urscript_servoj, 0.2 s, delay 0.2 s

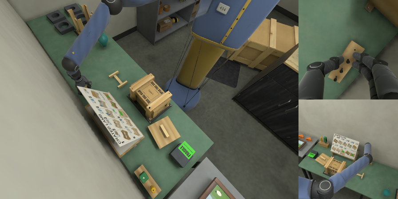R joints 82 47 -117 45 -62 18 84, 853 -732 55, -1 0 -100, 98 17 -1, 22, tips 0 -23 177, 15 21 178, -15 22 178. Torso joints 867. Base. Camera 1121 -84 1059, -40 -15 -90, -47 88 6
servoj([1.4281, 0.8225, -2.0462, 0.7870, -1.0759, 0.3149, 1.4650])
rq_move(218)
set_thumb([0.000, -0.023, 0.177])
set_index([0.015, 0.021, 0.178])
set_middle([-0.015, 0.022, 0.178])
set_torso([0.867])
set_base([0.000, 0.000, 0.0000])

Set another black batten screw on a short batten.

servoj([1.4241, 0.8216, -2.0441, 0.7858, -1.0716, 0.3125, 1.4659])
rq_move(231)
set_thumb([0.000, -0.014, 0.177])
set_index([0.015, 0.022, 0.178])
set_middle([-0.015, 0.013, 0.178])
set_base([0.000, 0.000, 0.0002])
